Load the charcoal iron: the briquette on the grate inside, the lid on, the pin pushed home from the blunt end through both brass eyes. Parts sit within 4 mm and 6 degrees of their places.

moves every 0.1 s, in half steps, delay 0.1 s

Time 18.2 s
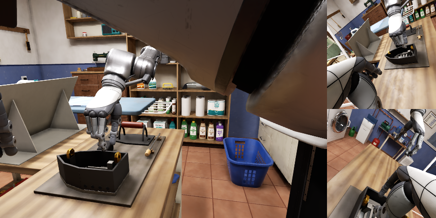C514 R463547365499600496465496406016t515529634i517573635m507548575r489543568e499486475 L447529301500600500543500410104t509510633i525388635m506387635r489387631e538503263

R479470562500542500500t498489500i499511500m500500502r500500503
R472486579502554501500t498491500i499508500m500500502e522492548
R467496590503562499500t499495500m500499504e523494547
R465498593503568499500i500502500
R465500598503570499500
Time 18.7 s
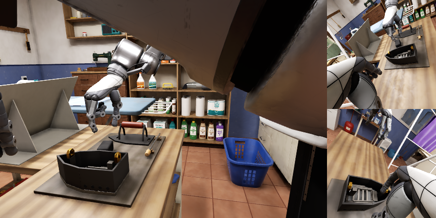C514 R456543385498600498426497433032t513517634i516584636m507547580r489543571e505483488 L447529301500600500543500410104t509510633i525388635m506387635r489387631e538503263

R463502597501570498500
R467512587502568497500
R473524572504564498500
R484542546504556498500e488518486
R494554522503546499500
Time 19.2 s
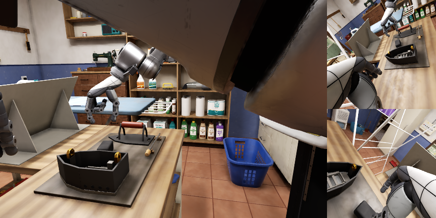C514 R448548405500600499401500484033t513517634i516585635m507547580r489543571e507486493 L447529301500600500543500410104t509510633i525388635m506387635r489387631e538503263

R500552504502528501500
R503544499502514501500
R502524501
hold
hold
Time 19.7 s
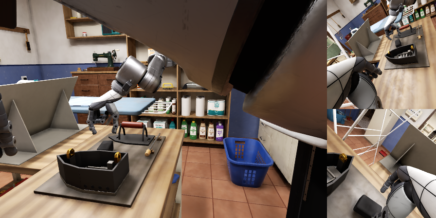C514 R447557406500600500400500498033t513517634i516585635m507547580r489543571e505491490 L447529301500600500543500410104t509510633i525388635m506387635r489387631e538503263

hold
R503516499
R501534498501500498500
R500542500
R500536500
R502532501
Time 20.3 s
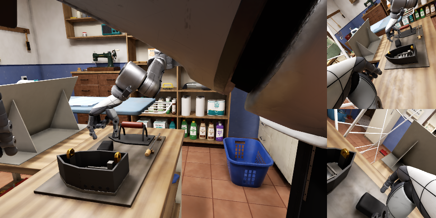C514 R447563406501600500400501498033t513517634i516585635m507547580r489543571e504496489 L447529301500600500543500410104t509510633i525388635m506387635r489387631e538503263

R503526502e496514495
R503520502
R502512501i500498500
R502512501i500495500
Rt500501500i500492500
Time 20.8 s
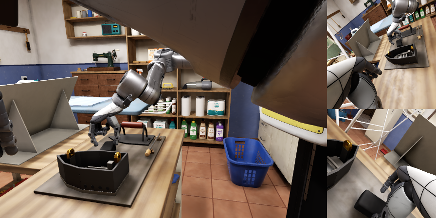C514 R448569406501600500400501498034t513515634i516584635m507547580r489543571e504498489 L447529301500600500543500410104t509510633i525388635m506387635r489387631e538502263

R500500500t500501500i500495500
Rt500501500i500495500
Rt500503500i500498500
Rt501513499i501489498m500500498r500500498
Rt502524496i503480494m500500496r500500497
